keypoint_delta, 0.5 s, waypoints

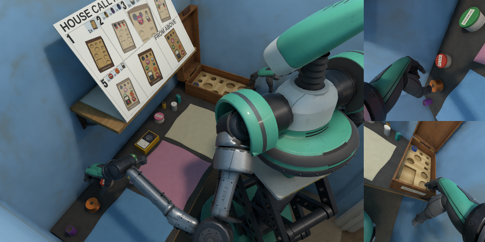R 364 798 891, 0 100 -1, -71 1 70, 96, tips 15 -12 123, 21 106 124, 4 106 125, -13 107 122, -28 104 102. L -329 822 397, -36 86 -35, 68 -1 -73, 25, tips 15 -19 124, 15 -74 125, 6 -43 74, -10 -40 67, -22 -39 59. Base. Camera 912, -2 76 65, 100 3 0

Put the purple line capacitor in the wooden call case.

R500500500t500500500 L418523371504499496501499493t500501500i501500501m500499500r500500500l500500500 B500500500
